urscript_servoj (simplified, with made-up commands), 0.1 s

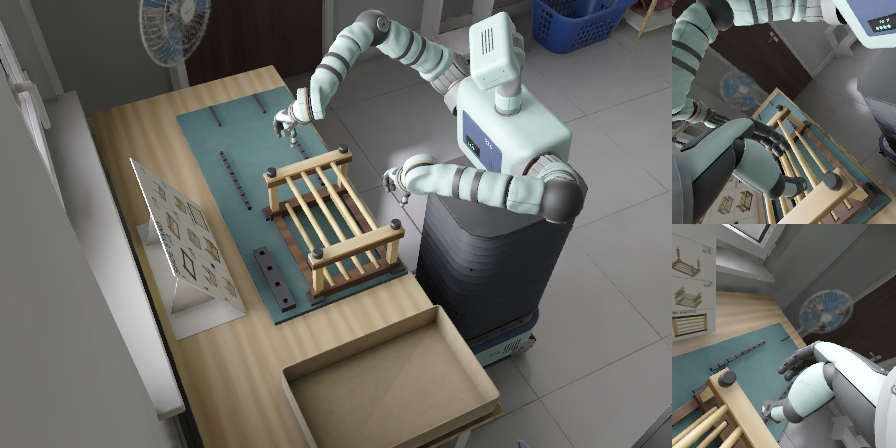R joints 139 43 -126 74 144 -112 154, 600 -215 303, 0 0 -100, 22 -97 0, 40, tips 13 13 104, 17 66 106, 3 66 105. L joints 143 71 -116 111 -40 55 115, 432 88 306, 1 -4 -100, 0 100 -4, 40, tips 12 -13 104, 18 -65 105, 3 -66 105. Torso joints 188. Base. Camera 1049 1003 1489, -29 -58 -76, -90 43 1
right: servoj([2.4340, 0.7567, -2.1991, 1.2893, 2.5095, -1.9513, 2.6841])
right: rq_move(128)
right: set_thumb([0.013, 0.013, 0.104])
right: set_index([0.017, 0.066, 0.106])
right: set_middle([0.003, 0.066, 0.105])
left: servoj([2.4979, 1.2472, -2.0274, 1.9453, -0.6958, 0.9599, 2.0012])
left: rq_move(129)
left: set_thumb([0.012, -0.013, 0.104])
left: set_index([0.018, -0.065, 0.105])
left: set_middle([0.003, -0.066, 0.105])
set_torso([0.188])
set_base([0.000, 0.000, 0.0000])

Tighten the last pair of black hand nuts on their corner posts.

right: set_thumb([0.013, 0.012, 0.104])
right: set_middle([0.003, 0.067, 0.105])
left: servoj([2.5055, 1.2454, -2.0367, 1.9471, -0.7201, 0.9893, 2.0002])
left: rq_move(128)
left: set_thumb([0.013, -0.013, 0.104])
left: set_index([0.018, -0.066, 0.105])
